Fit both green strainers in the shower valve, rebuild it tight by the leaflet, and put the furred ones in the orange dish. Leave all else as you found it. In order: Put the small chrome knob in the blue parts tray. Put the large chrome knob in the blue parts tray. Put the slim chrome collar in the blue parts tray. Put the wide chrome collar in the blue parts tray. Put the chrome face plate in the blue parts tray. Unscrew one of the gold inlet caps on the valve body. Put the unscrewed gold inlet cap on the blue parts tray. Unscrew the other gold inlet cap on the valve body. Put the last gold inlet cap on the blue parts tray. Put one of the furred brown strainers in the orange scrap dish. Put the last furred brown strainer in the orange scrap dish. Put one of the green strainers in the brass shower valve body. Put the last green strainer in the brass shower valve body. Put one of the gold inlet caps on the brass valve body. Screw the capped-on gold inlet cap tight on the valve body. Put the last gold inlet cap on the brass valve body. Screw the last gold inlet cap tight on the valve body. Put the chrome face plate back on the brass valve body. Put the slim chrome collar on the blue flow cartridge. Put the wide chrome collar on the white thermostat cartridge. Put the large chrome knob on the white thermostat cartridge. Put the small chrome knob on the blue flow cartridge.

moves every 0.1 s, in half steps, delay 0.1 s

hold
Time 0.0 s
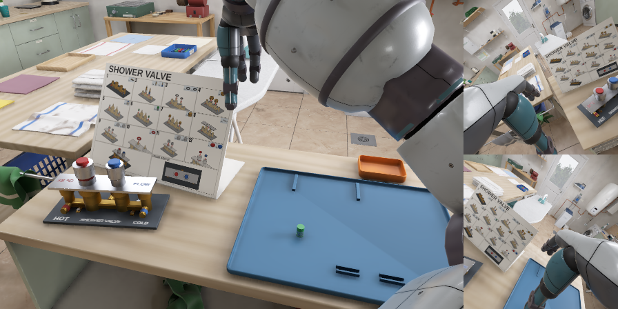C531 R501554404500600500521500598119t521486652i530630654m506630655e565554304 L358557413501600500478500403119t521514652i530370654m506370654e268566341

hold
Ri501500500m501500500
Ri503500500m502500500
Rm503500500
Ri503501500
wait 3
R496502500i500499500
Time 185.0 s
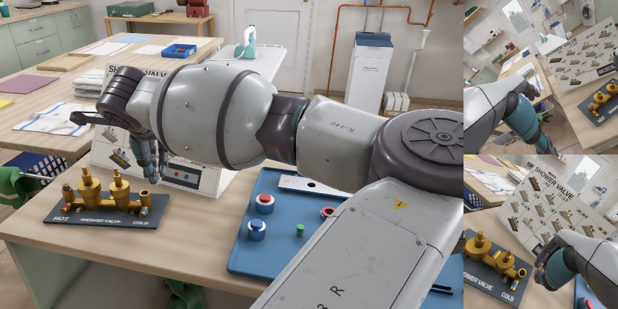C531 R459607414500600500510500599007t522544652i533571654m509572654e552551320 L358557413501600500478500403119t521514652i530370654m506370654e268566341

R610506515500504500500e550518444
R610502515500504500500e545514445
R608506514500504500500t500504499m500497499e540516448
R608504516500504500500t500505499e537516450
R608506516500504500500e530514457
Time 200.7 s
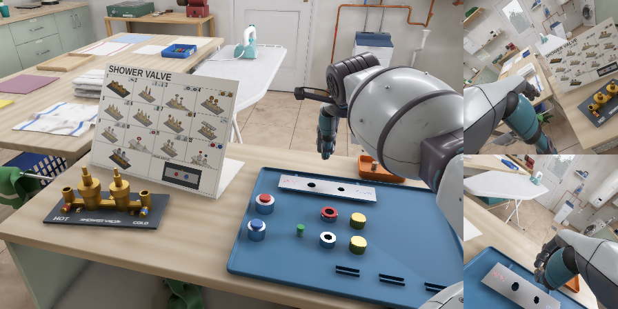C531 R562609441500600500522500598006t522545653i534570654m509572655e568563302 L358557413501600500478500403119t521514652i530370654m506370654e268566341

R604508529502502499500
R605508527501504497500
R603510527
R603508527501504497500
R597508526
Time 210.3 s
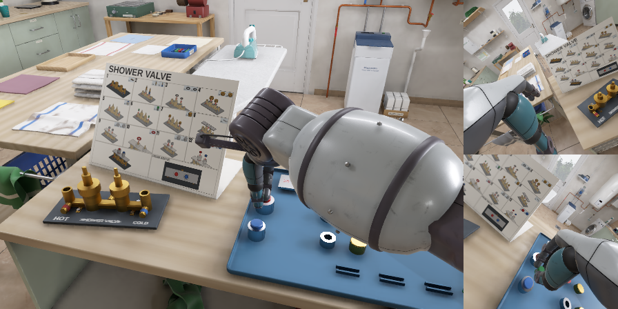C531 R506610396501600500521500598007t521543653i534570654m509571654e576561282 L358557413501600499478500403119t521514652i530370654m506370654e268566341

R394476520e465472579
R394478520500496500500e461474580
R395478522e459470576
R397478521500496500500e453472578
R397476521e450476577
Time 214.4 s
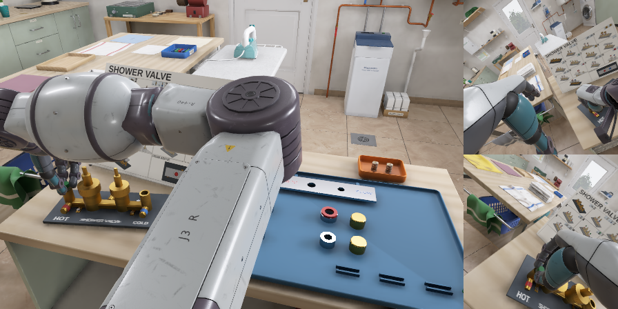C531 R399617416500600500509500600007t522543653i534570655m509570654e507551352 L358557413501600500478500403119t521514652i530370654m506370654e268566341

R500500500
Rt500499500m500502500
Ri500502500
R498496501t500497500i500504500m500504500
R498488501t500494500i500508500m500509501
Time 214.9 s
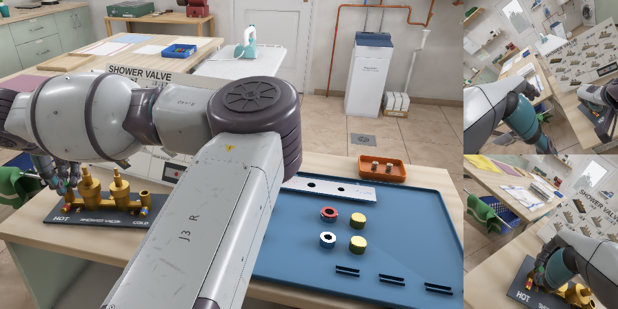C531 R399617416500600500509500600010t521541653i534572654m509572654e507551352 L358557413501600500478500403119t521514652i530370654m506370654e268566341

R500468500t500495500i500506500m500507501
R503448498t500498500
R516424495e509458485
R531416489e524450475
R562432482e557466463
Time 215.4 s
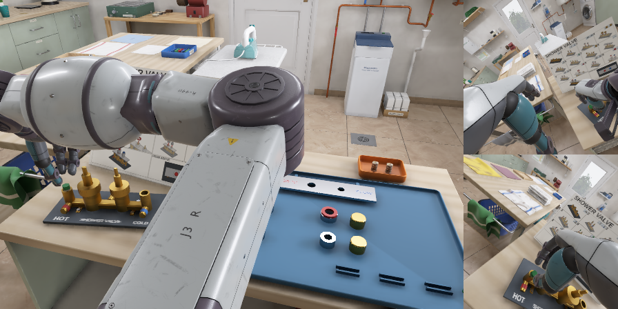C531 R401605415500600500509500600022t521537653i534579654m509579655e510543349 L358557413501600500478500403119t521514652i530370654m506370654e268566341

R589466472e581488455
R605488471498498501500e593500448
R605496468497496499500e598508442
R605500468497496499500e598514437
R604500466499496498500e594514432
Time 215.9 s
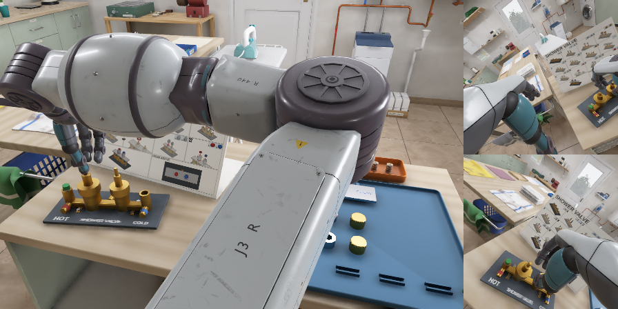C531 R425597408500600500507500600022t521537653i534579654m509579655e533543335 L359557413501600500478500403119t521514652i530370654m506370654e268566341

R604502466499496498500e591514427
R605504468498494501500e586520423
R605506468e585522417
R607508467497496499500e579526416
R605508468499496498500e574524412
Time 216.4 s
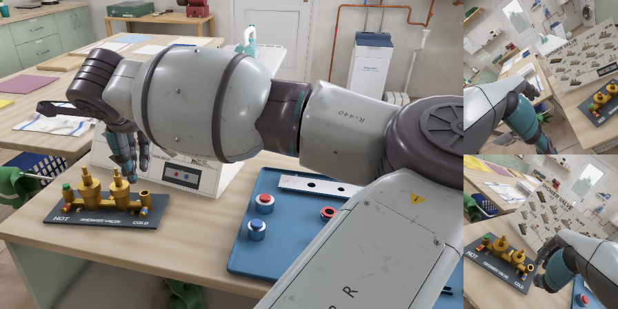C531 R452598400500600500502500600022t521537653i534579654m509579655e556549314 L358557413501600500478500403119t521514652i530370654m506370654e268567341

R604506469500496500500e569524408
R604510466498496501500e560528409
R604510466497494499500e557530407
R605510468e551530406
R605508468500496500500e545526403
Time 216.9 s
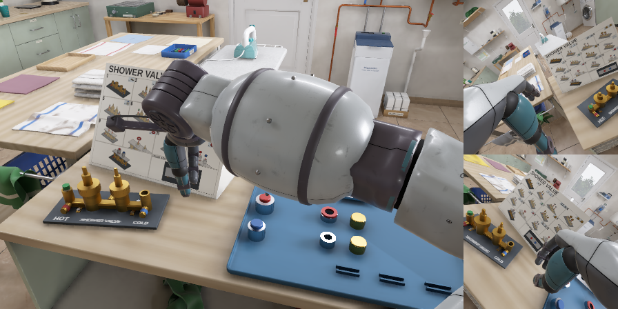C531 R480601392500600500498500600022t521537653i534579654m509579655e572556290 L358557413501600500478500403119t521514652i530370654m506370654e268566341

R604506466500496500500
R604508466500496500500
R605510468500494500500
R605510468e522524408
R605510468499496498500e516518414
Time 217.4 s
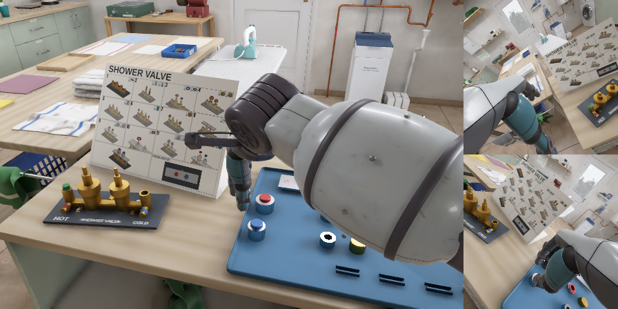C531 R508603384500600501493499600022t521537653i534579654m509579655e581564264 L358557413501600500478500403119t521514652i530370654m506370654e268566341

R605506468499496498500
R605508468498496501500
R604510466498496501500
R605510468500496500500
R605508468500496500500
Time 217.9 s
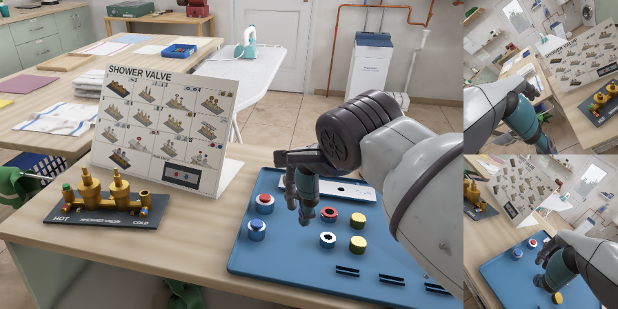C531 R535605375500600500489500599022t521537653i534579654m509579655e584570244 L358557413501600500478500403119t521514652i530370654m506370654e268566341

R604508466500496500500
R604508466499496498500
R605510468499496498500
R605510468500494500500
R605508468
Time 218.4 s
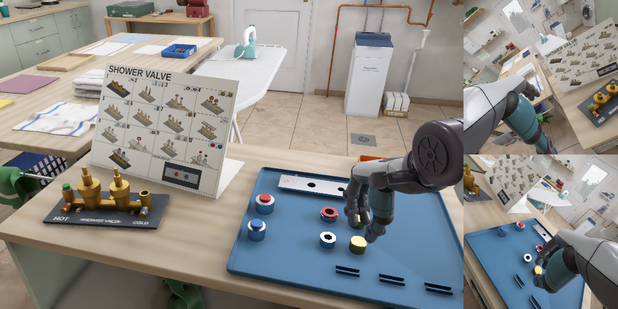C531 R563607367500600500485500599022t521537653i534579654m509579655e583574230 L358557413501600500478500403119t521514652i530370654m506370654e268566341

R604510466499496498500
R603508467499496498500
R603508467499496498500
R599508470500496500500
R591508472500496500500
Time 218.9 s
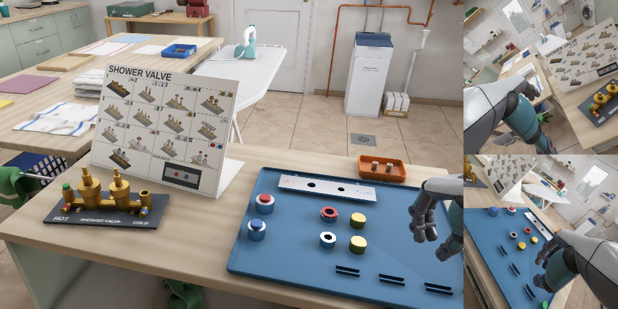C531 R590609359500600500481500598022t521537653i534579654m509579655e583575224 L358557413501600500478500403119t521514652i530370654m506370654e268566341

R573506477
R551504484499498498500
R525502491
hold
R500500500
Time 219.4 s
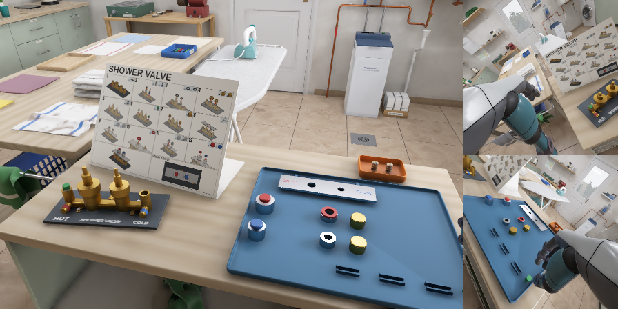C531 R604610355500600500478500598022t521537653i534579654m509579655e583575224 L358557413501600500478500403119t521514652i530370654m506370654e268566341

hold
R500504500
R499526498
R498552497
R498572497
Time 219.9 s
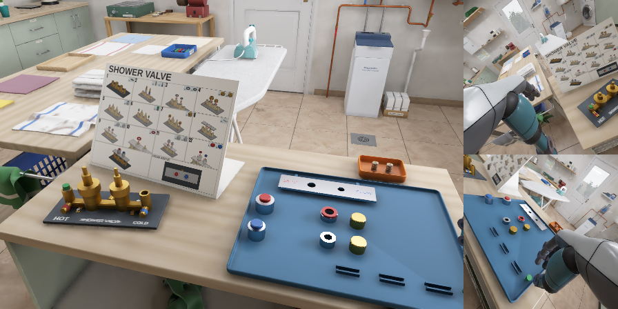C531 R604616355500600500479500598022t521537653i534579654m509579655e582576223 L358557413501600500478500403119t521514652i530370654m506370654e268566341

R499574498
R499558498
R499536498
R500516500
hold
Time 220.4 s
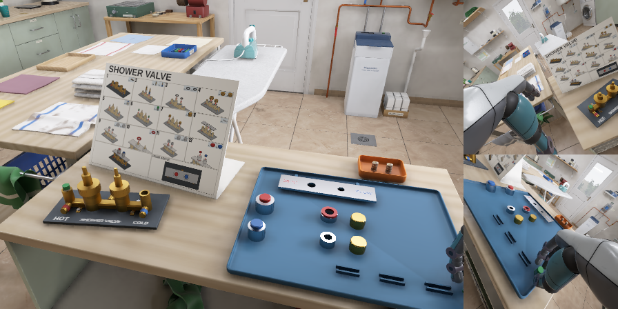C531 R604628354500600500479500598022t521537653i534579654m509579655e582576221 L358557413501600500478500403119t521514652i530370654m506370654e268566341

hold
hold
Rt500505500i500497500m500496500
Rt500506500i500496500m500494500
Rt500506500i500495500
Rt500506500i500495500m500494500
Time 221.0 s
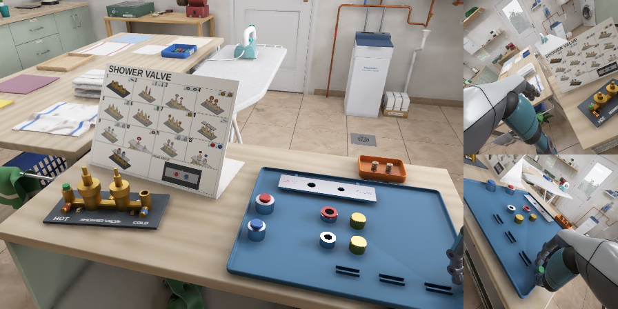C531 R604628354500600500479500598012t521541654i534574655m509574655e582576221 L358557413501600500478500403119t521514652i530370654m506370654e268566341

Rt500506500i500495500m500494500
Rt500506500i500495500m500494500
Rt500502499i500499500m500498499
R500502500t500505498i499499499m500498498
Rt500508497i499498499m500497498
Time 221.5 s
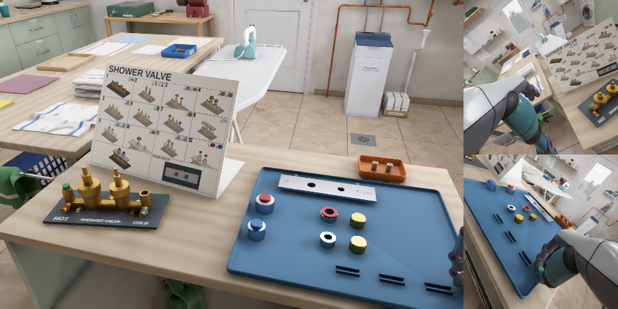C531 R604628354500600500479500598007t521544654i534571655m509570655e582576221 L358557413501600500478500403119t521514652i530370654m506370654e268566341

hold
R500496500t500507498
R500488500
R500474500
R500458500
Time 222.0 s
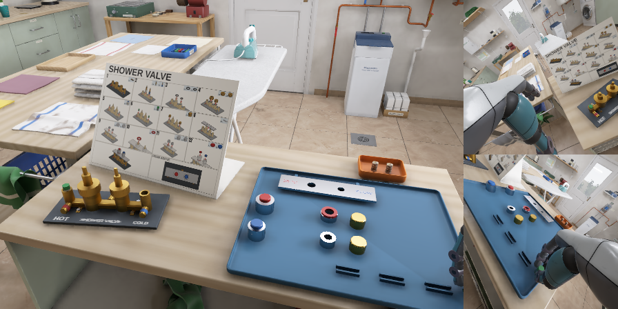C531 R604625354500600500479500598006t521545653i534572655m510571655e582576221 L358557413501600500478500403119t521514652i530370654m506370654e268566341

R498460501
R498478501
R501496502
hold
R500500500
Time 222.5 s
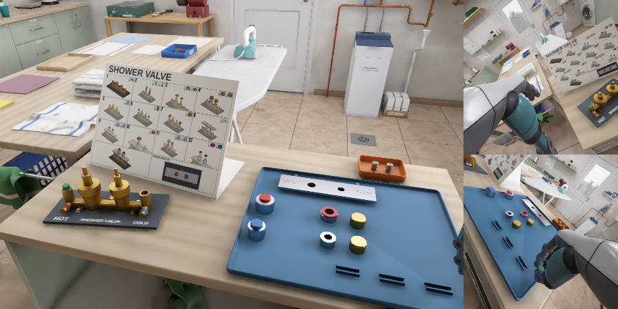C531 R604620355500600500479500598006t521545653i534572655m510571655e582576222 L358557413501600500478500403119t521514652i530370654m506370654e268566341

R494490502
R483470506
R456464516
R424474530
R403488538500502500500
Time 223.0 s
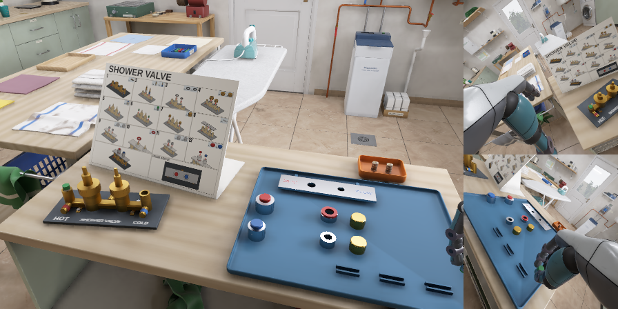C531 R595615358500600500479500598006t521545653i534572655m510571655e582575223 L358557413501600500478500403119t521514652i530370654m506370654e268566341

R396494541500504500500
R394498539500506500500
R394496539501506502500
R394496539501506502500
R394498539500506500500e505496542
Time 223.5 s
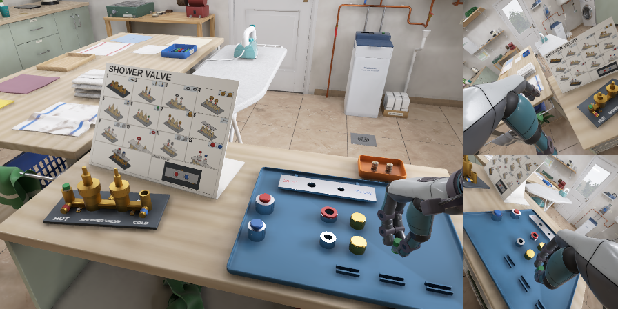C531 R568614367500600500484500599006t521545653i534572655m510571655e583575230 L358557413501600500478500403119t521514652i530370654m506370654e268566341

R396498541500504500500e505492549
R396496541501504502500e504492554
R394498539501506502500e503494560
R394496539500506500500e501496568
R394496539500506500500e498492575
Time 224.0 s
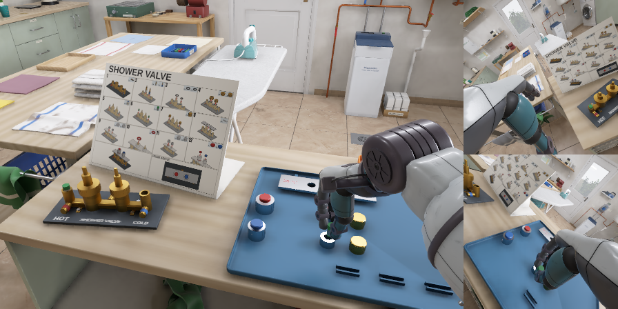C531 R540613377500600500489500599006t521545653i534572655m510571655e584574246 L358557413501600500478500403119t521514652i530370654m506370654e268566341

R394496539501506502500e494490580
R396496541503506501500e490488585
R394498539500506500500
R394498539500506500500
R394498539500506500500e479490597
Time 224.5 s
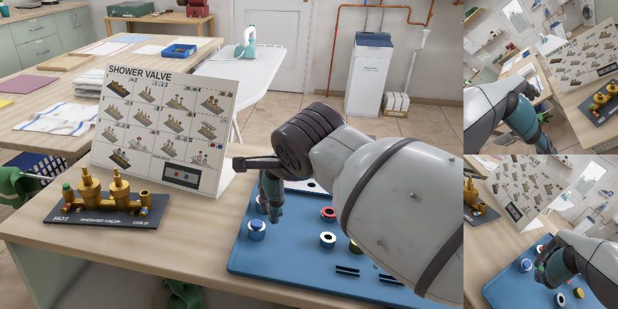C531 R512612387500600500495500600006t521545653i534572655m510571655e581572268 L358557413501600500478500403119t521514652i530370654m506370654e268566341

R396496541502506499500e474486597
R394496539502506499500e466484603
R394496539500506500500e461486603
R396496538500506500500e456486602
R396498538e449488602
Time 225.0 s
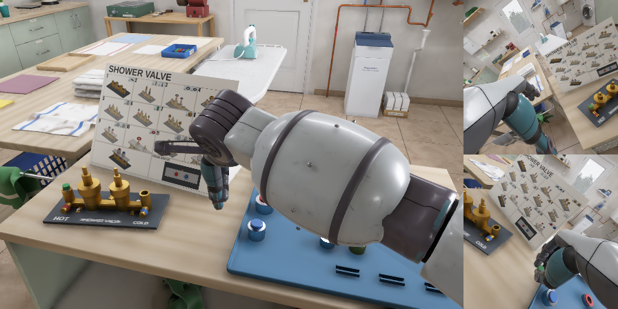C531 R485611397500600500501500600006t521545653i534572655m510571655e572568295 L358557413501600500478500403119t521514652i530370654m506370654e268566341

R394498539502506499500e447488598
R394498539501506502500t500505499i499496499e436490600
R394496539501506502500e433490595
R402496536500506500500e432486586
R410496534502504499500e434484575
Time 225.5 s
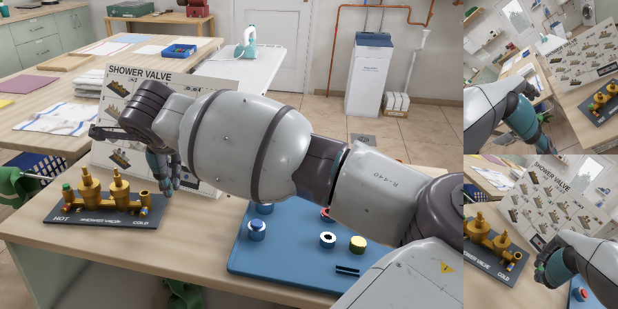C531 R457611407500600499506501600006t521544654i534571655m510570655e555564320 L358557413501600499478500403119t521514652i530370654m506370654e268566341

R429498526502504499500
R451500517
R473498510
hold
R500500500
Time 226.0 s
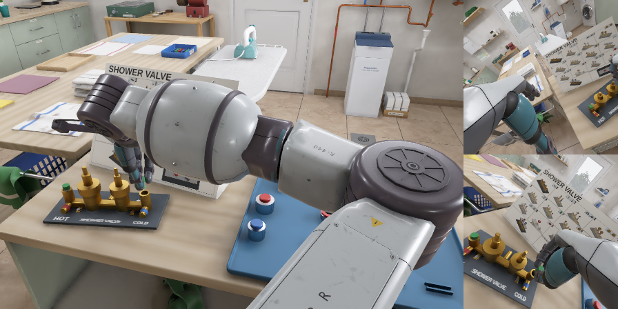C531 R446610411500600500508500600006t521544654i534571655m510570655e546563329 L358557413501600499478500403119t521514652i530370654m506370654e268566341

hold
hold
R500512500511502502500
R501522497518502505500
R501520494515500505500
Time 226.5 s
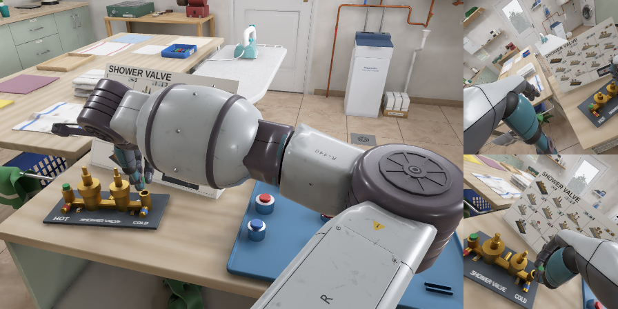C531 R446613411499600506509494599006t521544654i534571655m509570655e548566328 L358557413501600500478500403119t521514652i530370654m506370654e268566341

R501510497
R500506500
R500506500
R501504502
R502506503
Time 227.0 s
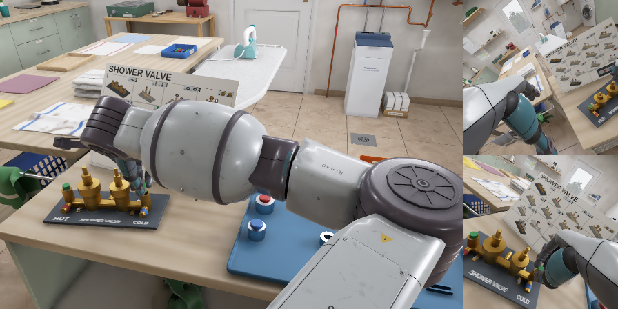C531 R446615411498600509509491599006t521544654i534571655m510570655e549568327 L358557413501600500478500403119t521514652i530370654m506370654e268566341

R501514502
R499520498
R499516498
Re500496500
hold
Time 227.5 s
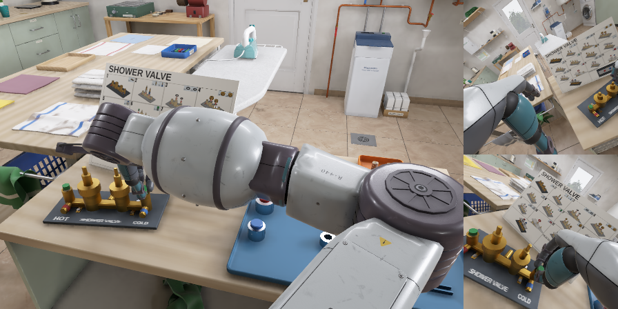C531 R446617411498600510509491599006t521544654i534571655m509570654e549569327 L358557413501600500478500403119t521514652i530370654m506370654e268566341

hold
R500502500t500505498i500498499m499498499
Rt500502500i500499500m500499500
R500500500t500499500i500501500m500501500
hold
